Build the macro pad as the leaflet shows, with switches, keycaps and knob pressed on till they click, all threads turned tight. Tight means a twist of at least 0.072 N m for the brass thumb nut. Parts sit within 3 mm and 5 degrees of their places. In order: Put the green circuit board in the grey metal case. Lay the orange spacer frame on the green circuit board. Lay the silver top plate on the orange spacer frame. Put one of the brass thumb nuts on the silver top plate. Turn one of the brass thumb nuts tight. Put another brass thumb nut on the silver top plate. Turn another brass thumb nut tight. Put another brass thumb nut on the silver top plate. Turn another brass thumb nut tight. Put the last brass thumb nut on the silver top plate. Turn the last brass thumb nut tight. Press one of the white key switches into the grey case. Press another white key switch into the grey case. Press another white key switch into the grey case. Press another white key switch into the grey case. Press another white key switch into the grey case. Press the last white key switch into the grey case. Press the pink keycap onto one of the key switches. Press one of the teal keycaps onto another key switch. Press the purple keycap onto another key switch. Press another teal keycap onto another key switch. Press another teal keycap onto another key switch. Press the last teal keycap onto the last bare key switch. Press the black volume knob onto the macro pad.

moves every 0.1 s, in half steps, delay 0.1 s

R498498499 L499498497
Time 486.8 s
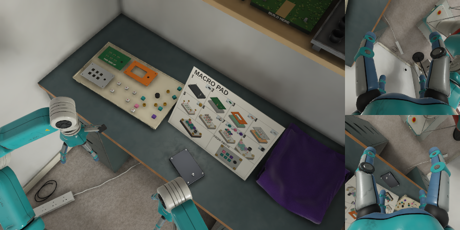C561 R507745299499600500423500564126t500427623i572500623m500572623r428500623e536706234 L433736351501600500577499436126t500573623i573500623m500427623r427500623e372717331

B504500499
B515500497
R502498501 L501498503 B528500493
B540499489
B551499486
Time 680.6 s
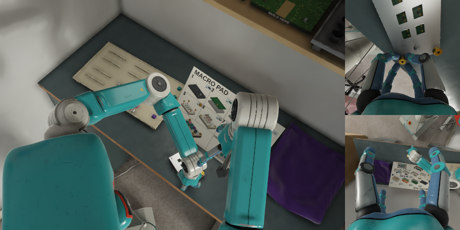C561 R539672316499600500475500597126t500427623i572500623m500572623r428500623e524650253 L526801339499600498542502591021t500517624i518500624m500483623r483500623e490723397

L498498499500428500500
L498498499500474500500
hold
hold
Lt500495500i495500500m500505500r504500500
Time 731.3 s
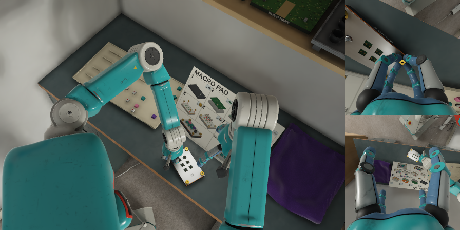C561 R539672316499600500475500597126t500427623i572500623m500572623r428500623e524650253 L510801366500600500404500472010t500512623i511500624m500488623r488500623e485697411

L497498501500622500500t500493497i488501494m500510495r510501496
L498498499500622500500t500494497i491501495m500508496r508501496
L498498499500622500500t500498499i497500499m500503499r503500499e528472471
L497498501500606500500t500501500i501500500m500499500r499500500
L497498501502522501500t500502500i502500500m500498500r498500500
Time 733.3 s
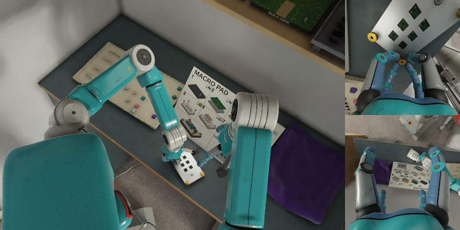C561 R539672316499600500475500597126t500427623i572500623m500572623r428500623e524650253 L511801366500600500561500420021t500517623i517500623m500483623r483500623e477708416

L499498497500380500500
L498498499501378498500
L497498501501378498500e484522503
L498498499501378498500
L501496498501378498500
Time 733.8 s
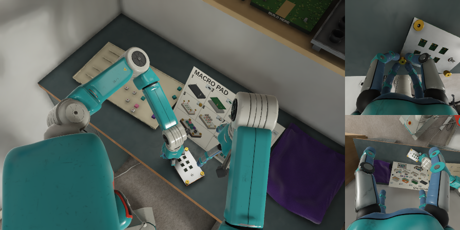C561 R539672316499600500475500597126t500427623i572500623m500572623r428500623e524650253 L510801366500600500598500520021t500517623i517500623m500483623r483500623e472714418

L499498497500378500500
L498498499500380500500e485524500
L500498500501380498500
L500496500501378498500
L498498499500386500500e484524499
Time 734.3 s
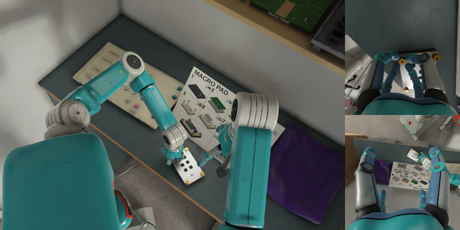C561 R539672316499600500475500597126t500427623i572500623m500572623r428500623e524650253 L511801365500600500525500597021t500517623i517500623m500483623r483500623e468721418

L498498499500428500500
hold
L498498499500496500500
L498498499
Lt500495500i496500500m500505500r505500500
Lt500494500
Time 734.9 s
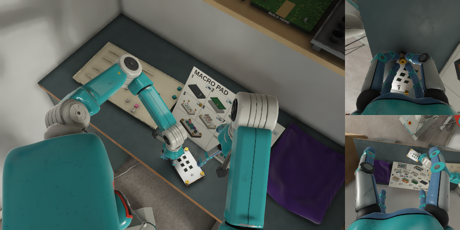C561 R539672316499600500475500597126t500427623i572500623m500572623r428500623e524650253 L510801365500600499482501598021t500517623i517500623m500483623r483500623e465724418

Lt500494500i495500500m500506500r506500500
Lt500499499i495500500m500506499r506500499
Li495500500m500506500r506500500
Lt500495498i497500499m500504498r504500498
Lt500491496i492500495m500509495r509500495
Lt500487494i487500491m500514491r514500491
Lt500487494i485500491m500515491r516500491
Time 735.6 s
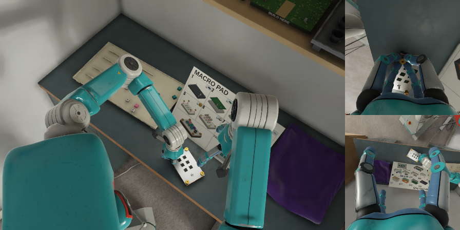C561 R539672316499600500475500597126t500427623i572500623m500572623r428500623e524650253 L511801365500600499482501598010t500512624i512500623m500489624r488500624e466724418

Li486500492r515500491
L499496497500508500500
L499496497500550500500
L499496497500594500500
L498496499500618500500
L500496500500622500500e521470500
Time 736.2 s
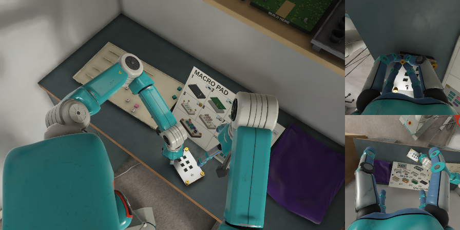C561 R539672316499600500475500597126t500427623i572500623m500572623r428500623e524650253 L511801365500600500517500599009t500512624i512500622m500489623r489500623e467722418

L500496500499622502500
L498496499499620502500
L498496499500622500500e518474497
L498496499500622500500
L500496500499622502500
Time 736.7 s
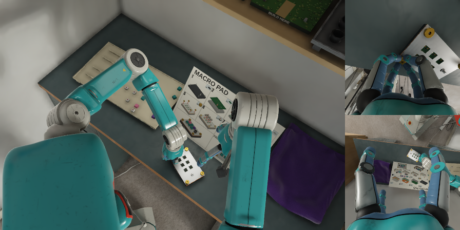C561 R539672316499600500475500597126t500427623i572500623m500572623r428500623e524650253 L510801365500600500596500528009t500511624i512500622m500489623r489500623e472715418

L500496500499620502500
L500496500500622500500e518474495
L498496499500622500500
L500496500499622502500
L500496500499622502500e519474491
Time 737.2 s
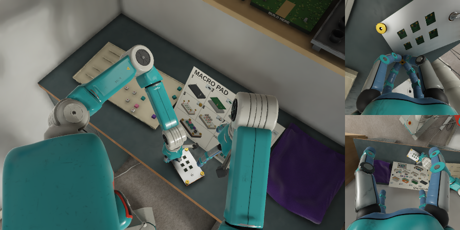C561 R539672316499600500475500597126t500427623i572500623m500572623r428500623e524650253 L510801366500600501567500426009t500511624i512500622m500489623r489500623e477709416

L498496499500622500500
L498496499500622500500
L498496499499622502500e521472488
L498496499499622502500
L498496499499622502500
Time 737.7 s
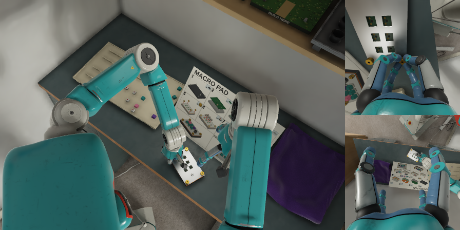C561 R539672317499600500475500597126t500427623i572500623m500572623r428500623e524650253 L510801366500600500462500408009t500511624i512500622m500489623r489500623e481702414

L498496499500622500500
L498496499500622500500i487501493m500516491e519476485
L498496499499620502500
L498496499499620502500
L498496499500622500500t500491495i490500495m500512493r511500494e524472476
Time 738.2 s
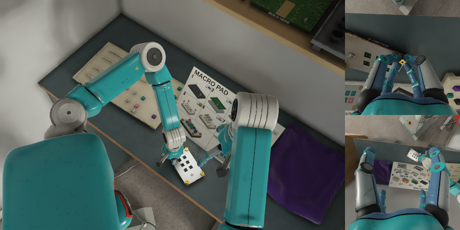C561 R539672316499600500475500597126t500427623i572500623m500572623r428500623e524650253 L510801366500600500400500494009t500511624i512500622m500489623r489500623e486696410

L498496499500624500500t500497498i496500498m500504498r504500498
L498496499500606500500t500501500i501500500m500499500r499500500
L498498499500522500500t500502500i502500500m500498500r498500500
L498498499500432500500t500503500i503500500m500497500r497500500
L497498501500388500500t500504500i504500500m500496500r496500500
